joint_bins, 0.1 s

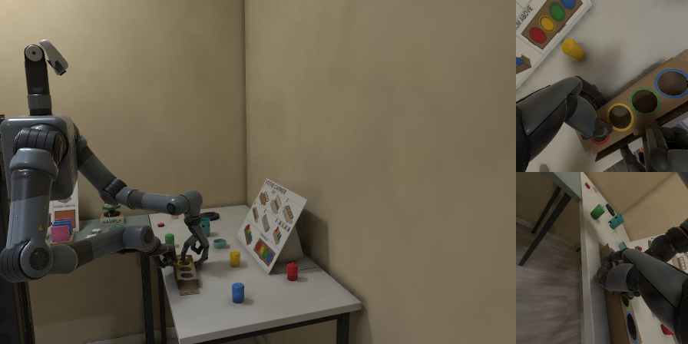R joints -11 33 -46 118 8 -40 -8, 398 -60 23, 25 -1 -97, 54 83 14, 0, tips 35 78 94, 29 108 121, 6 40 65, -13 37 59. L joints 31 12 -50 83 28 -89 50, 488 -9 36, -53 5 -85, -85 8 53, 38, tips 17 -23 124, 26 -76 125, 6 -77 125, -13 -40 65. Torso joints 735. Base. Camera 233 -1392 622, 35 92 -18, 93 -36 -1

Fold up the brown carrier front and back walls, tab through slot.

128 128 128 128 128 128 128 0 128 128 128 128 129 127 128 128 128 128 128 128 128 128 128 127 128 129 128 60 128 129 128 128 128 128 128 127 128 128 128 128 128 128 128 128
